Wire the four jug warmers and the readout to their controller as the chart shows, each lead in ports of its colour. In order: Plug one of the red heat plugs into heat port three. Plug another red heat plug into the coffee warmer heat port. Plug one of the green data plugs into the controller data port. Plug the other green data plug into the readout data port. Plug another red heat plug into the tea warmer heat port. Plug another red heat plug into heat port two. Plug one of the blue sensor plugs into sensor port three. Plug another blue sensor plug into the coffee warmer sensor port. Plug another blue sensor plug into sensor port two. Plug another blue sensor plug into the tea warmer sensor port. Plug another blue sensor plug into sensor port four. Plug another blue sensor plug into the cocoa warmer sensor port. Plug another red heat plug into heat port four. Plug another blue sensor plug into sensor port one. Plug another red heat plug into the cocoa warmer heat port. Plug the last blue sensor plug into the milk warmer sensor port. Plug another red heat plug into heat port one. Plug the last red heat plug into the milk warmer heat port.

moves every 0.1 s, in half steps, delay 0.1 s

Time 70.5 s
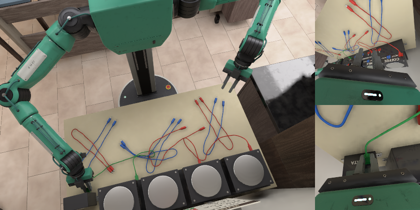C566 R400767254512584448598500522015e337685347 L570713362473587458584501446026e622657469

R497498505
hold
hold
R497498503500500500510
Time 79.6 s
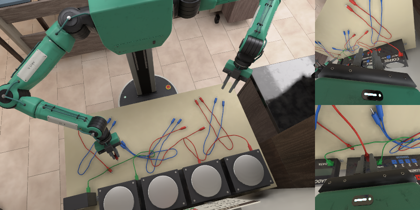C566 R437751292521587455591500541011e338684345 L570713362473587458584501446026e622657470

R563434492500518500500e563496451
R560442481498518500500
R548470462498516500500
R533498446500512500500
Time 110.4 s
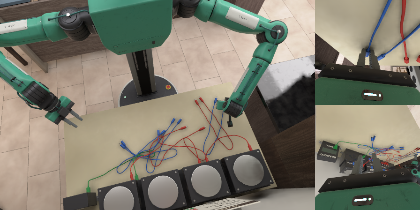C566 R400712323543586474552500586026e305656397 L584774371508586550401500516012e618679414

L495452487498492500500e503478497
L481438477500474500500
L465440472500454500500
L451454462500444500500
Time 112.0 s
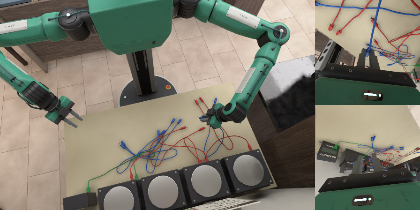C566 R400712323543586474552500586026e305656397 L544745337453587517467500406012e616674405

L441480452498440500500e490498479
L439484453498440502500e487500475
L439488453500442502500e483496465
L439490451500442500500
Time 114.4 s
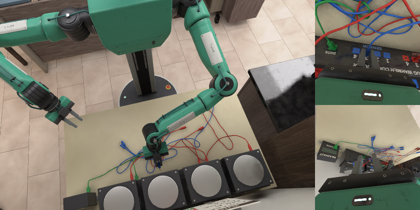C566 R400712323543586474552500586026e305656397 L490758283512587451598499522012e561693358

hold
hold
L503498503
hold
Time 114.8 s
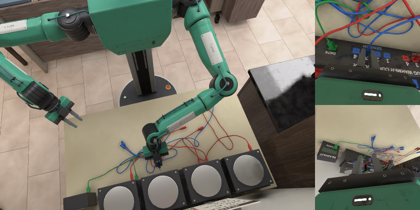C566 R400712323543586474552500586026e305656397 L490758283512587452598499522012e561693358

hold
hold
L505506487498500502500
L510516476496500501500
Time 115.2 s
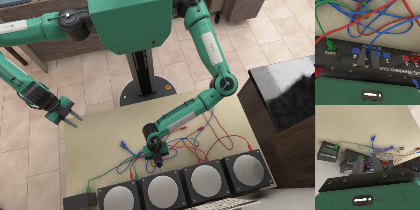C566 R400712323543586474552500586026e305656397 L490758283511587452598499522012e561693358

L508528483
L503532497
L502522498
L503508495
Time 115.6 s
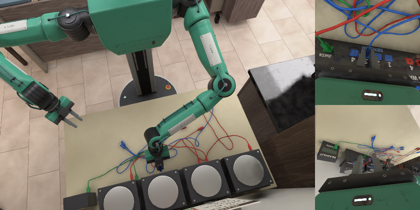C566 R400712323543586474552500586026e305656397 L491764279511586450598500522012e559696359

L504502491
L505500489
L502498492
L501498494498500502500
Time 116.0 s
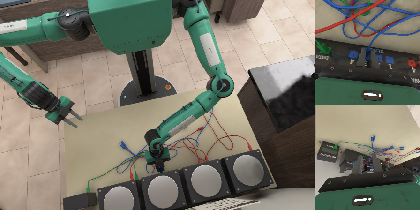C566 R400712323543586474552500586026e305656397 L492765278511586450598500522012e558696359

hold
hold
L502498492
L503498486
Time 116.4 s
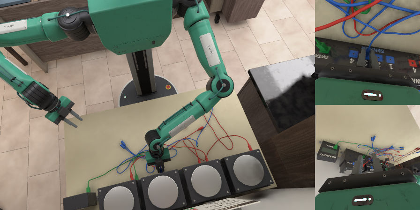C566 R400712323543586474552500586026e305656397 L492765277511586450597500522012e558696359

L504498481
L505498477
hold
hold
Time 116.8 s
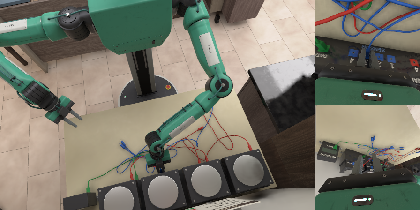C566 R400712324543586474552500586026e305656397 L492765275511586451597500522012e557696358

hold
L503498497e501494496
L501498504
L499498506
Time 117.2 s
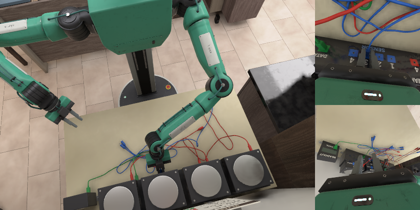C566 R400712323543586474552500586026e305656397 L492765275511586450598500522012e557696358

hold
hold
L499498504500500500510
hold
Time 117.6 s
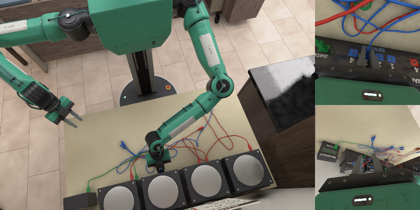C566 R400712323543586474552500586026e305656397 L492765275511586450597500522012e558696358

L501496504
hold
L502486511
L497466522500502500500
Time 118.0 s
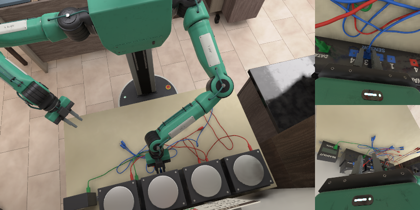C566 R400712323543586474552500586026e305656397 L492765276511586450597500522022e558696358

L493456539500516500504
L489460557500534500500
L491472566500548500500e561478520
L497478565500556500500e564472523
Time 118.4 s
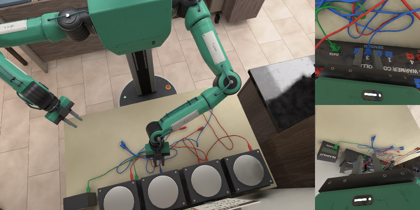C566 R400712323543586474552500586026e305656397 L490757285502586448600500505026e565693360

L510486562500558500500e571472531
L525494559500558500500e575472538
L538498556500558500500
L547500554502558500500
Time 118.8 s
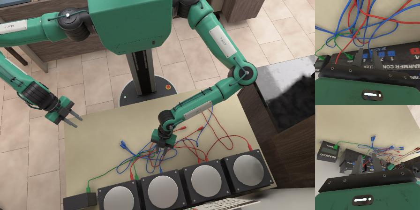C566 R400712323543586474552500586026e305656397 L493754298481585451593500464026e580687367

L550500552502556500500
L551502553500556500500
L551502553500558500500
L551502553500558500500
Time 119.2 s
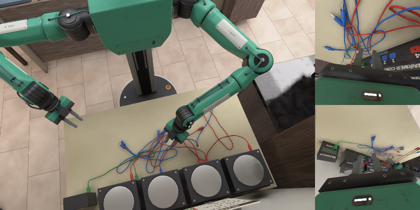C566 R400712323543586474552500586026e305656397 L503755309463586464570500429026e595679377

L550502552500558500500
L550502552500556500500
L552500551500556498500
L551502553500558498500e523498532
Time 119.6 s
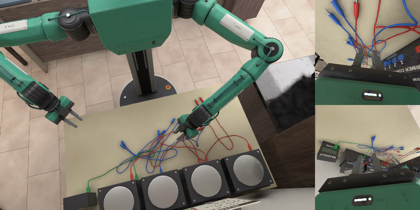C566 R400712323543586474552500586026e305656397 L514755320452586482534499406026e604674386

L550502552500558500500e520500529
L550502550500556500500
L548502550500554500500
L546502552500554500500
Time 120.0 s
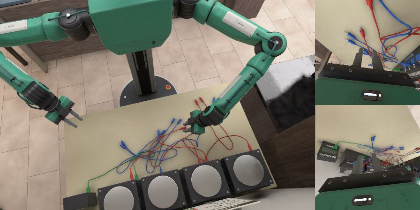C566 R400712323543586474552500586026e305656397 L524756331449586503493499400026e609674393

L546502550500554498500
L547502548500552498500e505496507
L545502547500550500500e505490505
L545502545498550500500
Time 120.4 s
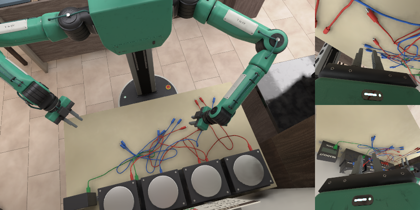C566 R400712323543586474552500586026e305656397 L534757341455586522455500410026e611674397

L545500545500550500500
L543500545500548498500
L543502545500548498500
L543502545500548498500
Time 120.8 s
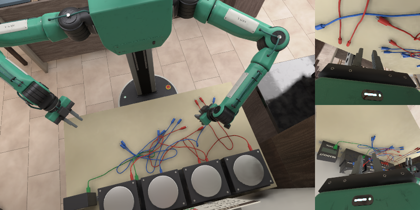C566 R400712323543586474552500586026e305656397 L544757351466586537426499433026e613673399

L543502547500548500500e505492507
L543502545500548500500e505486505
L545502545500548500500
L543500545500548498500
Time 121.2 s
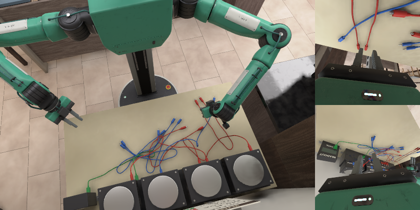C566 R400712323543586474552500586026e305656397 L553758360481586547407499463026e614671401

L543500545498548498500
L543500545498548500500
L543502545500548500500
L544502543500548498500
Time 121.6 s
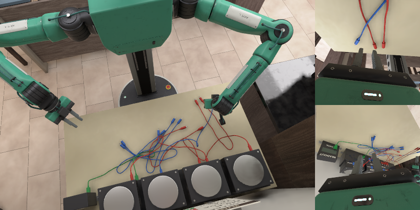C566 R400712323543586474552500586026e305656397 L562758370499587550400499499026e616669406

L540500540500544498500e507490516
L531500534500536500500e507490516
L520500521500524500500e506494512
L510500510e502496502
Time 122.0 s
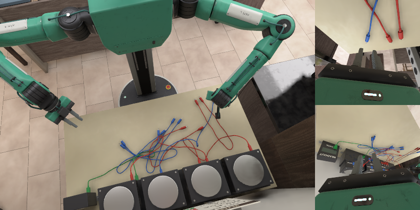C566 R400712323543586474552500586026e305656397 L570759377514587548404500528026e618668410

Le500496498
L500500502500500500500
hold
L500512502
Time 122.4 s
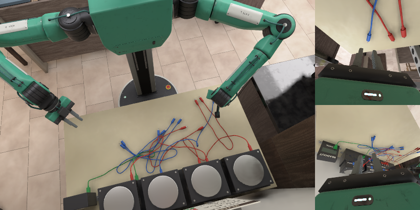C566 R400712323543586474552500586026e305656397 L570759378515587547405500531026e619667411

L502538500
L502556498
L502562500
L500552500
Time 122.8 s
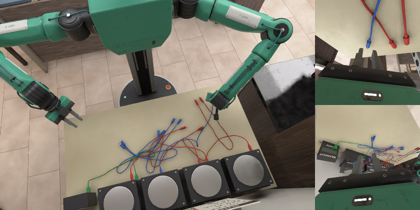C566 R400712323543586474552500586026e305656397 L571767377515587548405500530026e618670409

L500534502
L500518502
hold
hold
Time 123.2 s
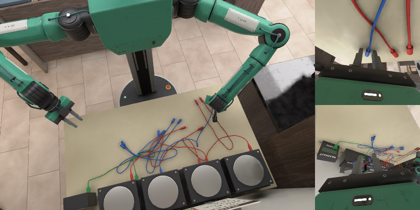C566 R400712323543586474552500586026e305656397 L571774377515587548405500530026e616674407

hold
L500506502500500500474
hold
hold
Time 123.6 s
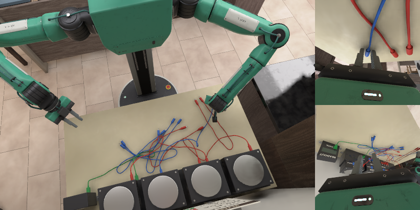C566 R400712323543586474552500586026e305656397 L570773377515586548405500531012e616674406

hold
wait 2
L501482496498498500500
L499458487498490500500
L498448483500472502500
